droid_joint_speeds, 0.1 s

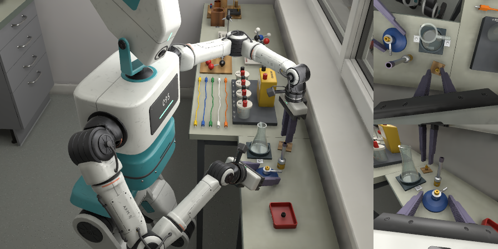R joints 27 12 -57 107 -155 52 6, 442 156 17, 43 73 -52, 86 -51 0, 82. L joints 83 59 -84 96 -94 91 -112, 478 334 58, 0 0 -100, -53 85 0, 30. Torso joints 311. Base. Camera 542 -867 967, -29 75 -60, 94 35 -1

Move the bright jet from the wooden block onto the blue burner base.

[0.00, 0.00, 0.00, 0.00, 0.00, 0.00, 0.00, 0.44, -0.11, 0.03, -0.04, -0.02, -0.07, -0.13, -0.05, 0.80, 0.000, 0.000, 0.000, 0.00]
